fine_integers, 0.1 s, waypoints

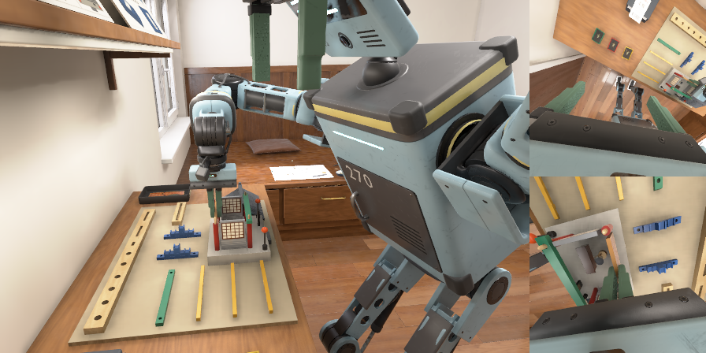R 426 -207 104, 0 -1 -100, 97 -26 0, 5. L 438 229 459, 0 0 -100, 0 -100 0, 110. Base. Camera 592 573 478, -34 -88 -34, -93 37 -2
42560,-20742,10441,24808,19090,-143,469,43818,22929,45947,31402,1,27,11000,0,0,0

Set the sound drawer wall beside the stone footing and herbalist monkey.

42517,-20852,9872,24876,19126,-56,0,43911,22900,45981,31410,13,-1,11000,-37,-22,0
